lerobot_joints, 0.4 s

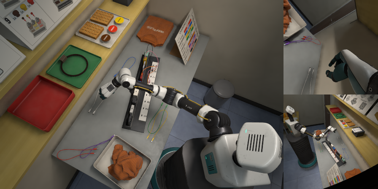R joints 35 45 79 67 -69 -58, 591 -484 270, 42 -14 -90, 69 70 21, 6, tips 15 32 124, 15 61 125, 7 44 74, -9 40 66, -21 39 59. Torso joints 441. Base. Camera 414 62 1352, -5 -45 -89, -100 8 2
{"j1.pos": 34.9, "j2.pos": 45.3, "j3.pos": 79.0, "j4.pos": 67.0, "j5.pos": -69.4, "j6.pos": -58.2, "grip.pos": 6, "thumb_x.pos": 15.1, "thumb_y.pos": 31.7, "thumb_z.pos": 123.9, "index_x.pos": 15.4, "index_y.pos": 61.4, "index_z.pos": 124.9, "middle_x.pos": 6.6, "middle_y.pos": 44.0, "middle_z.pos": 73.9, "ring_x.pos": -9.5, "ring_y.pos": 40.1, "ring_z.pos": 66.0, "little_x.pos": -21.0, "little_y.pos": 38.7, "little_z.pos": 59.4, "t1.pos": 441.3, "forward.pos": 0.0, "left.pos": 0.0, "turn_left.pos": 0.0}

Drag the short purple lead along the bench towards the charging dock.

{"j1.pos": 34.9, "j2.pos": 45.3, "j3.pos": 79.0, "j4.pos": 67.0, "j5.pos": -69.4, "j6.pos": -58.2, "grip.pos": 6, "thumb_x.pos": 15.1, "thumb_y.pos": 31.6, "thumb_z.pos": 123.9, "index_x.pos": 15.1, "index_y.pos": 61.7, "index_z.pos": 124.9, "middle_x.pos": 6.6, "middle_y.pos": 43.6, "middle_z.pos": 73.1, "ring_x.pos": -9.5, "ring_y.pos": 40.1, "ring_z.pos": 65.9, "little_x.pos": -21.0, "little_y.pos": 38.9, "little_z.pos": 58.6, "t1.pos": 441.3, "forward.pos": 6.9, "left.pos": 9.2, "turn_left.pos": 0.8}
